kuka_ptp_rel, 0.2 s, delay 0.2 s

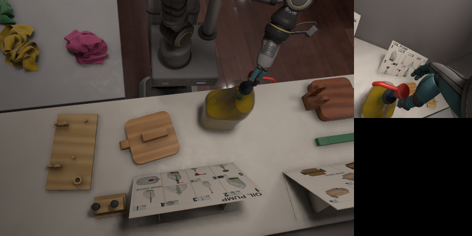R joints 55 15 122 93 -48 100 95, 328 216 416, -2 1 -100, 85 -53 -2, 62, tips 13 2 104, 18 76 105, 3 76 105. Torso joints 507. Base. Camera 685 -77 1020, -35 8 -93, 6 100 6

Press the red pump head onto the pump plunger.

PTP_REL {A1 1.84, A2 3.08, A3 -0.34, A4 -2.04, A5 -3.29, A6 0.66, A7 -4.85}
GRIP(62.2)
